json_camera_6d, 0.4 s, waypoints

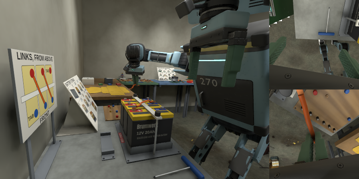R 8 -39 826, 7 86 51, -94 -12 33, 7. L 168 -28 292, -4 98 19, -11 -19 98, 110. Base. Camera 352, 5 -98 -19
{"right": {"position": [0.008, -0.039, 0.826], "rotation": [-0.345, 0.503, -0.793, -0.936, -0.120, 0.331], "gripper": 0.007}, "left": {"position": [0.168, -0.028, 0.292], "rotation": [-0.993, -0.022, -0.113, -0.106, -0.194, 0.975], "gripper": 0.110}, "base": [0.000, 0.000, 0.000]}

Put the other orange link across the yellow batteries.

{"right": {"position": [0.032, -0.012, 0.712], "rotation": [-0.576, 0.459, -0.676, -0.801, -0.153, 0.579], "gripper": 0.000}, "left": {"position": [0.168, -0.028, 0.293], "rotation": [-0.993, -0.022, -0.113, -0.106, -0.194, 0.975], "gripper": 0.110}, "base": [0.000, 0.000, 0.000]}
